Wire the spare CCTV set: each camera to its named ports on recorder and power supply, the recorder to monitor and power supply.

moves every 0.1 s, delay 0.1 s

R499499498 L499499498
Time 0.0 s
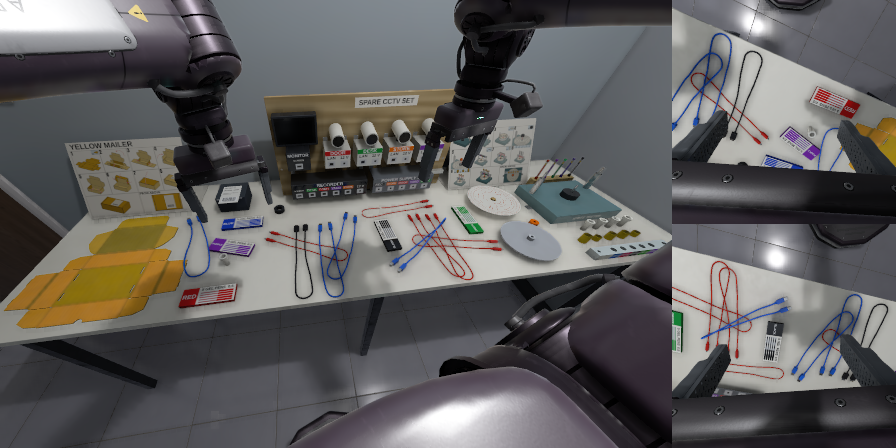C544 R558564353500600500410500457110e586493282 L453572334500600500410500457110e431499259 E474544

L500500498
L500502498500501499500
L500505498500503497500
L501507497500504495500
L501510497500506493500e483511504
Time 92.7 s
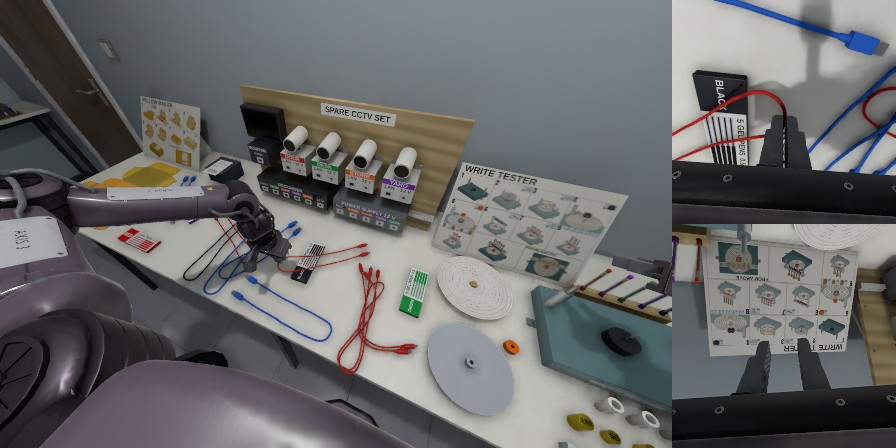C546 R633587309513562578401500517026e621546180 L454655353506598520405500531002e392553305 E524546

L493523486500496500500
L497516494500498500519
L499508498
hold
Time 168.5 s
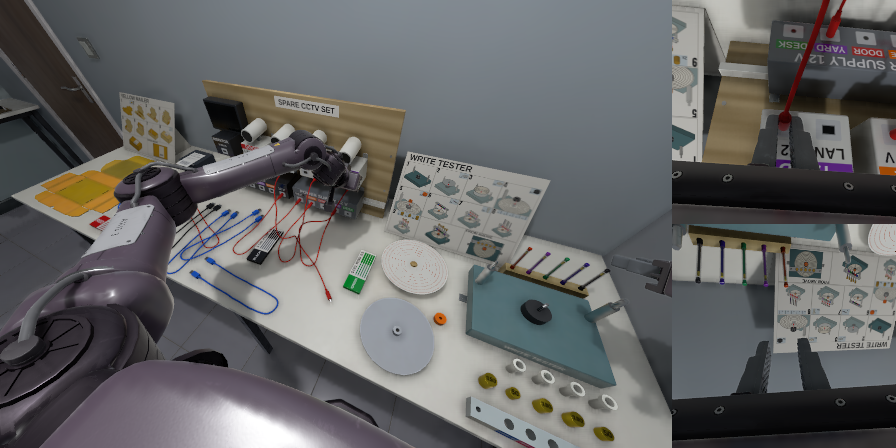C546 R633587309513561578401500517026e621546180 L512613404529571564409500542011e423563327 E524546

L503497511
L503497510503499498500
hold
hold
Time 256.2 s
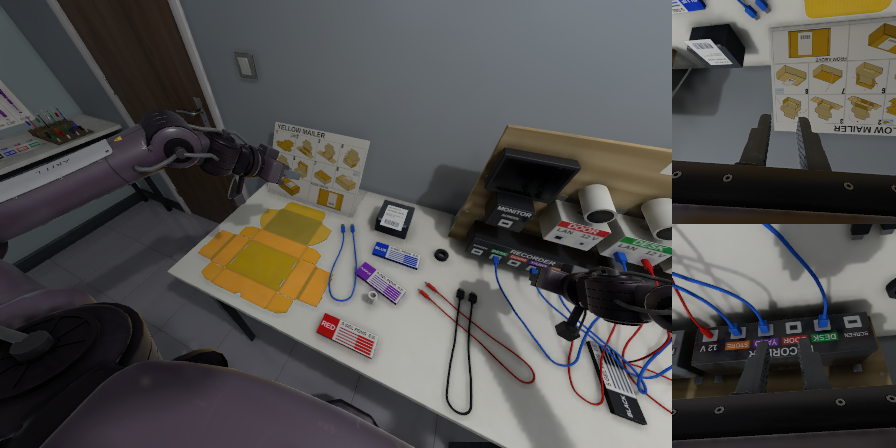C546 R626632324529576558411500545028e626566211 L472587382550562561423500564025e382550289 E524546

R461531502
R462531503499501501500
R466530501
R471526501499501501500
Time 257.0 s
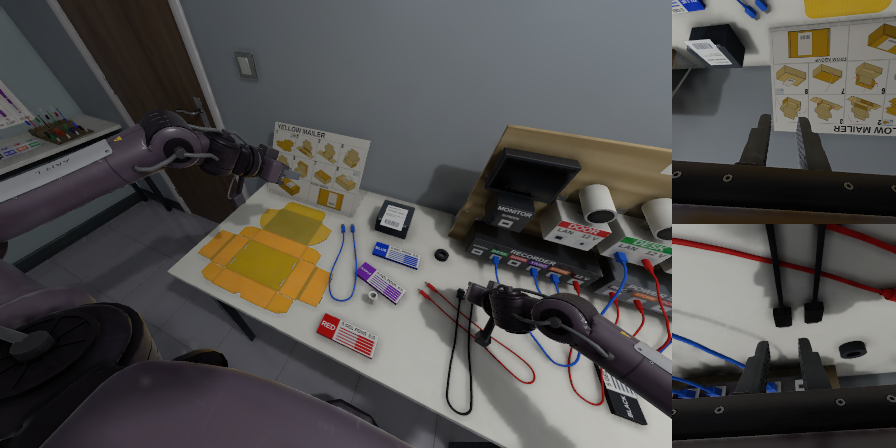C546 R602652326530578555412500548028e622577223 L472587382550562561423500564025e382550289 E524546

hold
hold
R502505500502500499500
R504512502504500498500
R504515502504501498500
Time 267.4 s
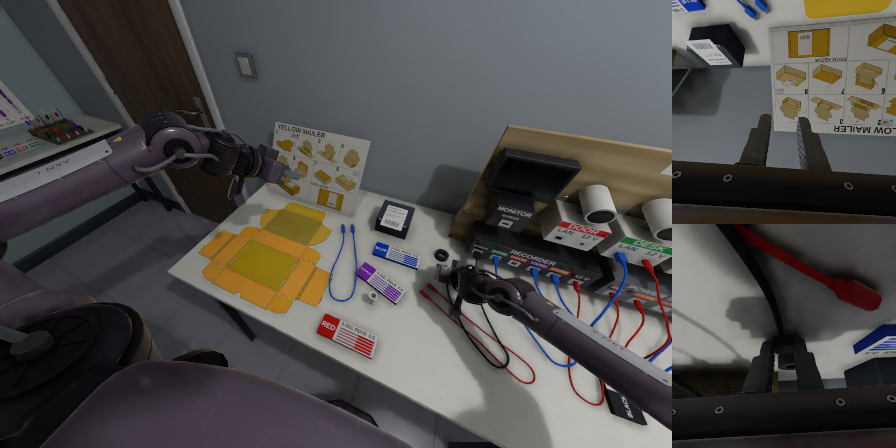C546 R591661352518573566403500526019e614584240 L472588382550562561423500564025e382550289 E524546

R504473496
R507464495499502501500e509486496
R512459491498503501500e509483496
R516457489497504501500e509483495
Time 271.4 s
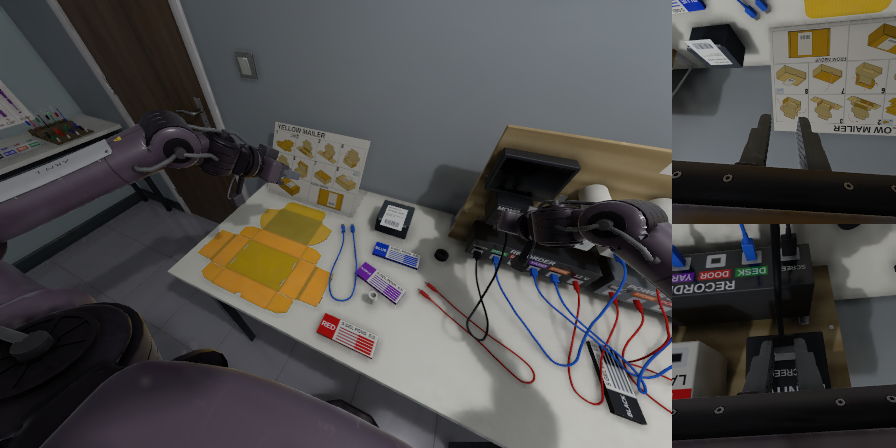C546 R617613356530570564409501542019e621567239 L472587382550562561423500564025e382550289 E524546

R505497509
R505496508503501499500
R505496508
hold
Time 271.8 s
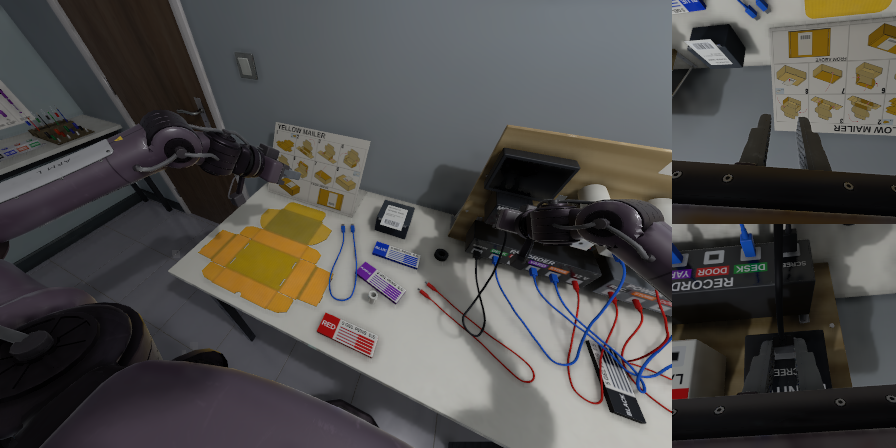C546 R618613358530570565409501542019e621567240 L472587382550562561423500564025e383551290 E524546

R505496508504500499500
hold
hold
R503498503502500500500 L508504498500499500500
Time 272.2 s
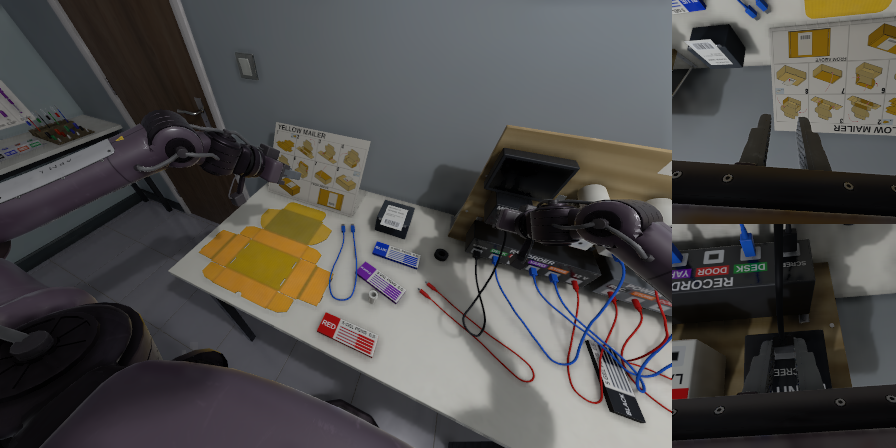C546 R618613358530570565409501542019e621568240 L473587383550562561423500564025e383551291 E524546

R501499499501500500514 L518508496499498501500
R501500498 L529512492499496501500
R500498498 L537515489499494501500
R500493496 L542519486499493501500
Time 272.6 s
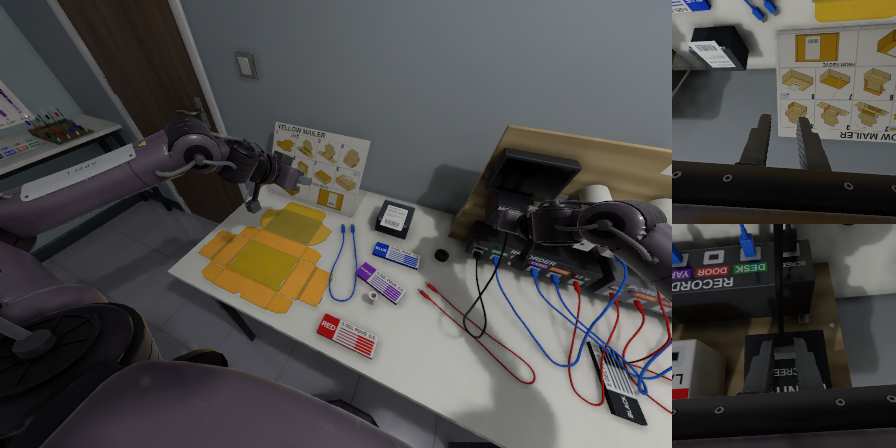C546 R618613356530570565409500542019e621567238 L484593379546563562419500559025e387554298 E524546

R500485491500499500500 L545520486499493501500
R502480481501498500500 L545521486499493501500
R505477473502496499500 L546521487498493501500e544516541
R510479464502495499500 L546522487498493501500
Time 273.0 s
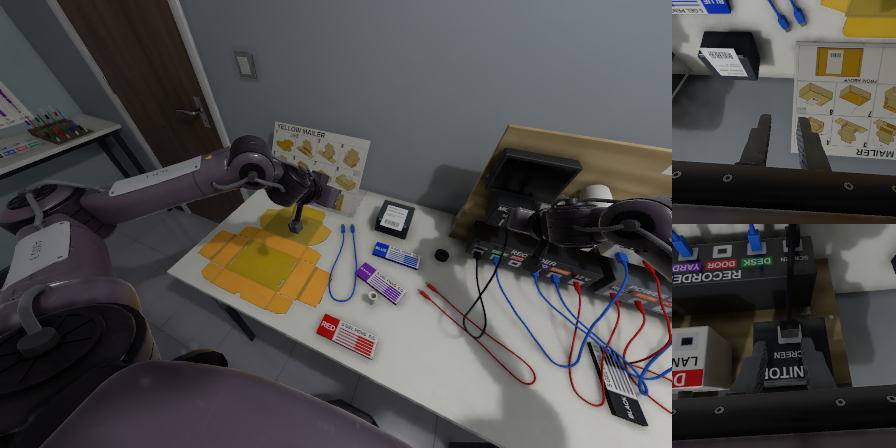C546 R618605349529568567408501539033e624565230 L504603373538566565413501550025e403561314 E524546

R514480458503494500493 L546522488499493501500
R515481456503493500500e509485447 L545524488498493502500
R515481456502492499500 L544524488498493501500
R515481456502492499500 L541523489498493501500
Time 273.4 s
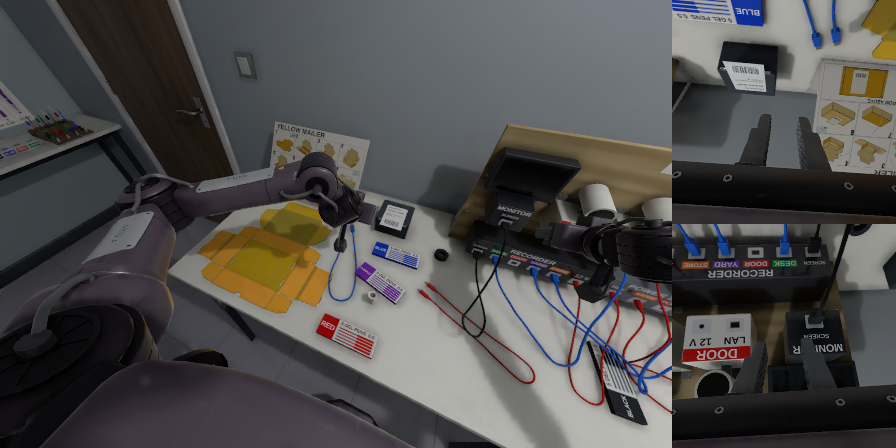C546 R624598333523566572405500531033e627560213 L522612369530568567409500541025e421567325 E524546

R514481457503493499500 L536521491499494501500
R513482460503493500500 L526515493499495500500e538507504
R511484465502494500500 L516509495499497500500
R507488475502495500500 L507504497
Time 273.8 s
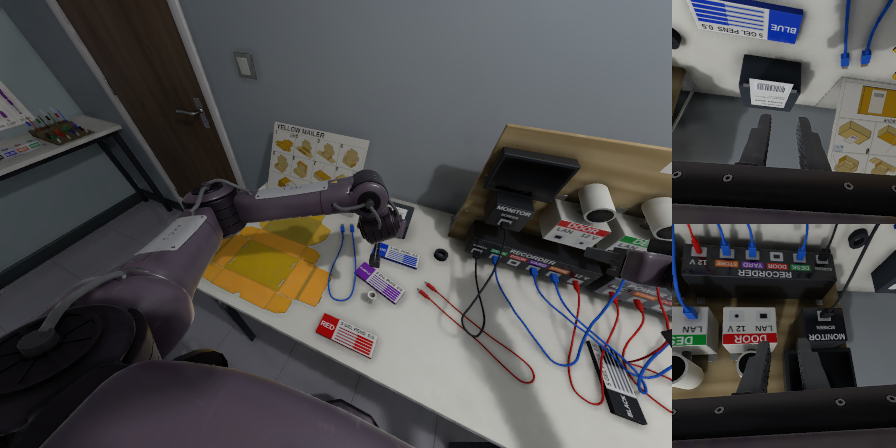C546 R630590315516563576402500520026e623553189 L536621366523569568406500533025e443573329 E524546

R504492484501497500500
R501496492
hold
hold
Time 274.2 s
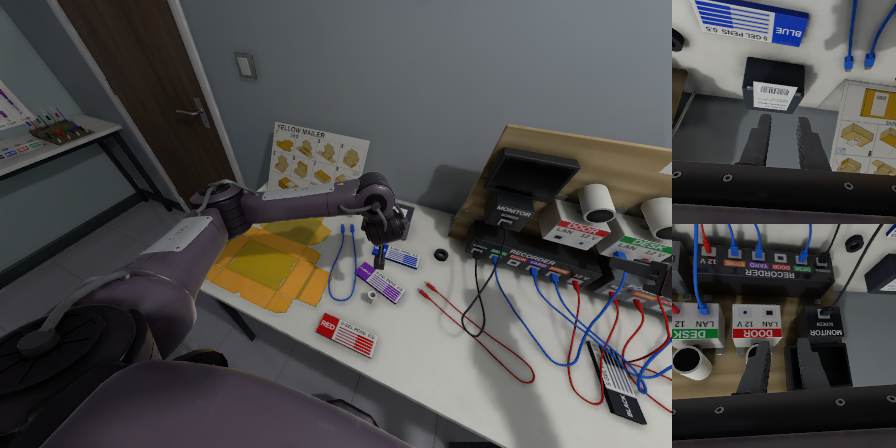C546 R632588309513562578401500516026e620550180 L537622366523570568406500533025e446573329 E524546

hold
hold
hold
R498498500 L498498500
R497498500 L498498500
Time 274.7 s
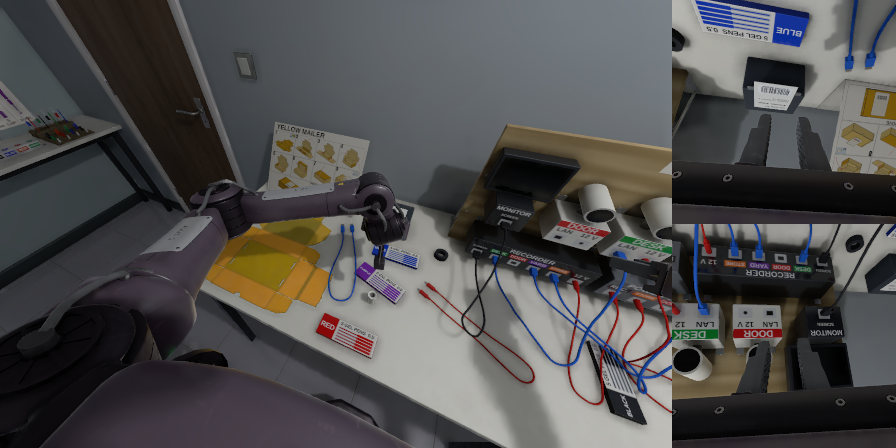C546 R632588309513562578401499517026e620550180 L537622366523570568406500533025e446573329 E524546

hold
L498499499
hold
hold
B500503500
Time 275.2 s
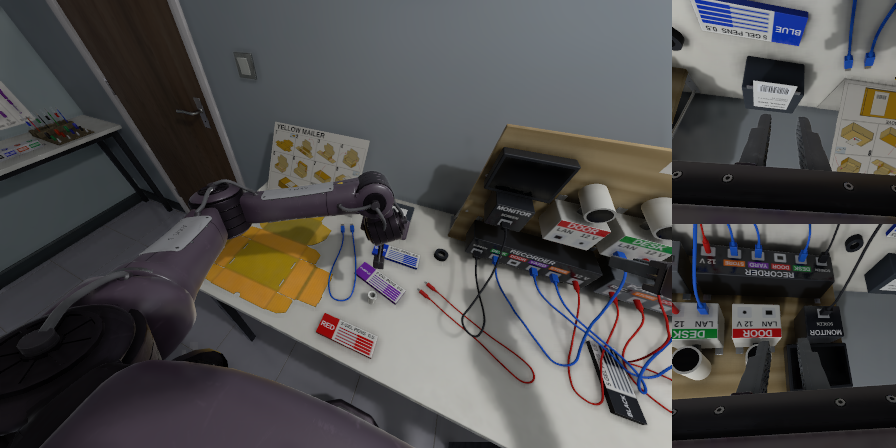C546 R632587309513562578401499517026e620550180 L537621366523570568406500533025e445573329 E524546

B500513500
B501527499
B501540499
B501550499
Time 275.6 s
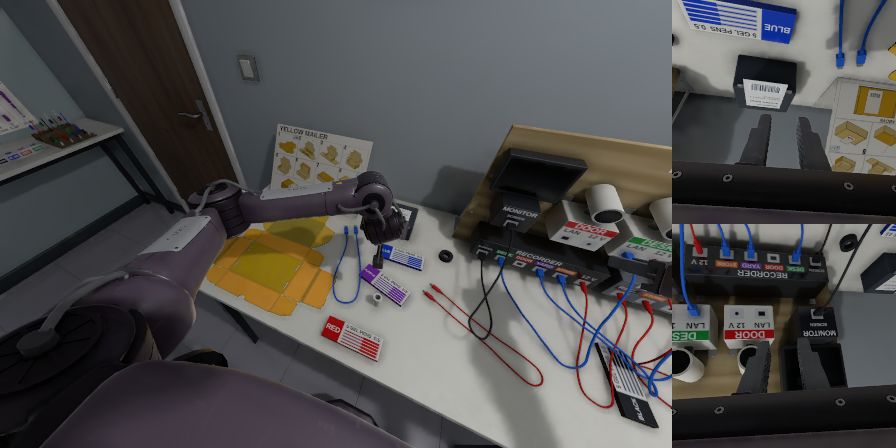C546 R631588309513562578401499517026e618550181 L535621367523569568405499533025e442573330 E524546

B501556499
B502559498
B502559498
B502555498
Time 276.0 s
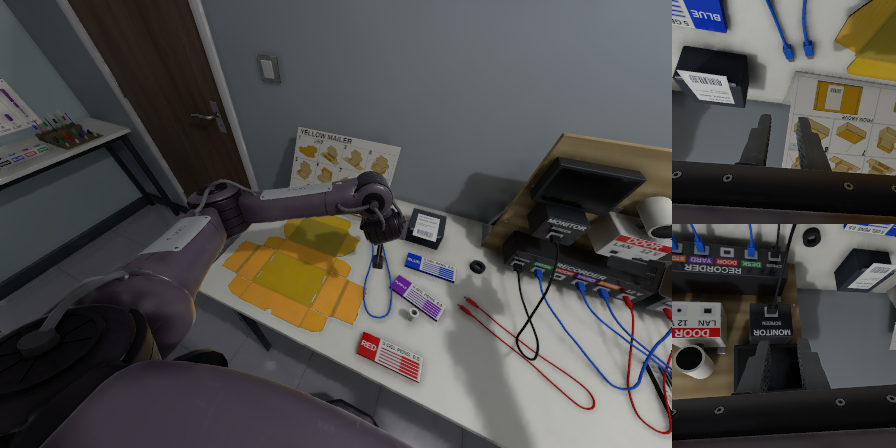C546 R632587309513562578401500517026e621550180 L537621366523570568406500533025e446573329 E524546

B501548499
B501538499
B500525499
B500512499
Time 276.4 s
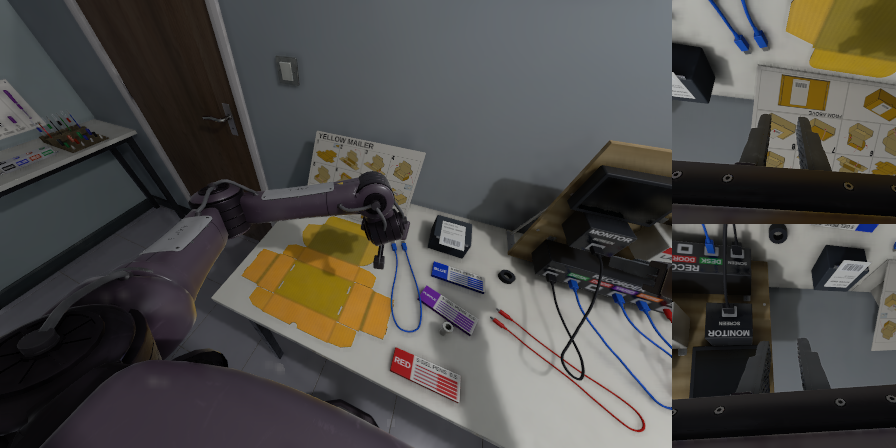C546 R632587308513562577401500517026e622550179 L538621366524570568406500533025e447573328 E524546

hold
hold
hold
hold
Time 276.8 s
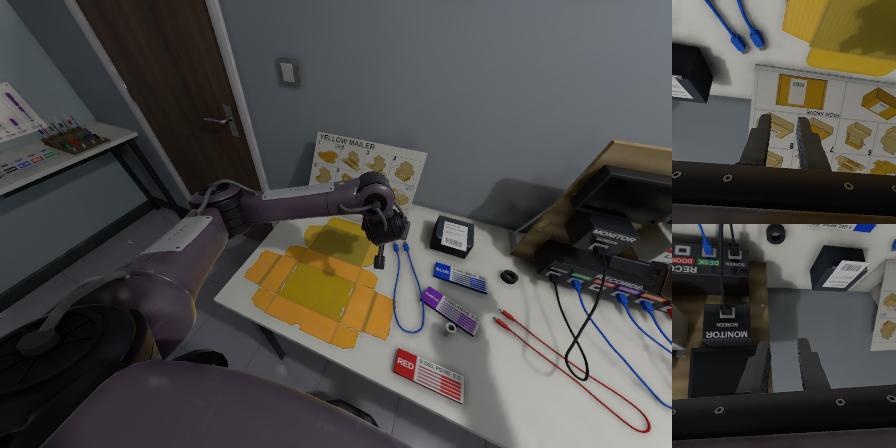C546 R632588309513562578401499517026e620550180 L537621366523570568406499533025e445573329 E524546

hold
hold
hold
hold
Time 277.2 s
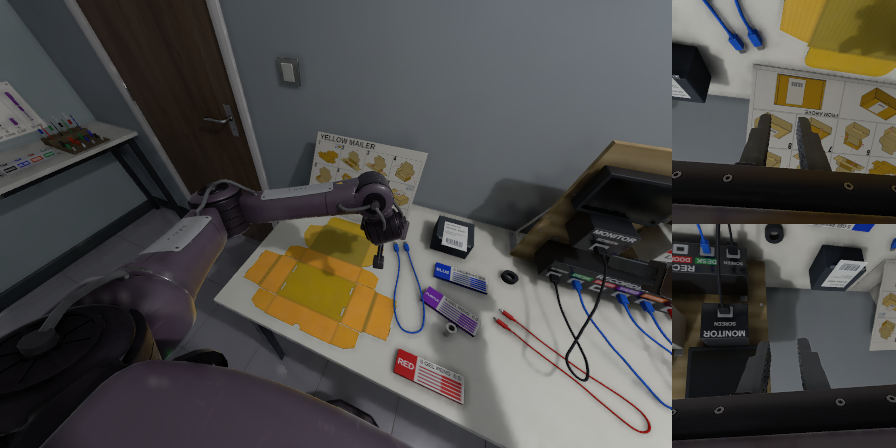C546 R632587309513562578401500517026e621550180 L537621366523570568406500533025e446573329 E524546

hold
L502506501499498500500
L505514504498496500500
L510524506498494501500
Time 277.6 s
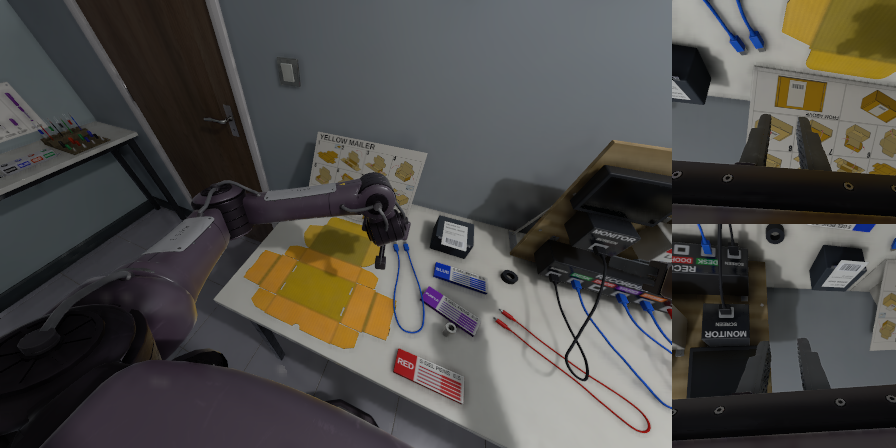C546 R632587309513562578401500517026e620550180 L538625367521571568405500530025e448574329 E524546

L515531508497492501500
L519537509496491500500
L521539508496491500500e535508493
L520536507497493500500
